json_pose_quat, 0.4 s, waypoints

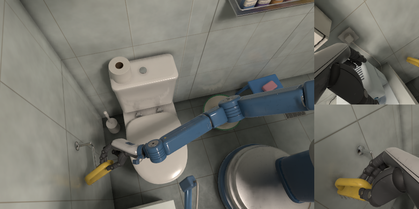R 978 -299 753, 73 36 -58, 43 -90 0, 20, tips 21 46 176, 33 87 178, 8 87 178, -15 61 79, -31 59 73. L 834 -10 1252, 0 0 -100, -100 0 0, 136, tips 22 15 175, 30 -149 177, 6 -149 178, -18 -150 173, -40 -147 146. Camera 772 -90 1849, -9 -39 -92, -97 23 0
{"right": {"position": [0.978, -0.299, 0.753], "rotation": [0.104, -0.866, -0.197, -0.447], "gripper": 0.020, "thumb": [0.021, 0.046, 0.176], "index": [0.033, 0.087, 0.178], "middle": [0.008, 0.087, 0.178], "ring": [-0.015, 0.061, 0.079], "little": [-0.031, 0.059, 0.073]}, "left": {"position": [0.834, -0.010, 1.252], "rotation": [0.000, -0.707, 0.707, 0.001], "gripper": 0.136, "thumb": [0.022, 0.015, 0.175], "index": [0.030, -0.149, 0.177], "middle": [0.006, -0.149, 0.178], "ring": [-0.018, -0.150, 0.173], "little": [-0.040, -0.147, 0.146]}}

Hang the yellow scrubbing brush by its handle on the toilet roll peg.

{"right": {"position": [0.987, -0.331, 0.749], "rotation": [0.132, -0.851, -0.254, -0.441], "gripper": 0.005, "thumb": [0.023, 0.072, 0.167], "index": [0.031, 0.074, 0.173], "middle": [0.008, 0.073, 0.172], "ring": [-0.015, 0.062, 0.079], "little": [-0.030, 0.059, 0.073]}, "left": {"position": [0.833, -0.010, 1.252]}}
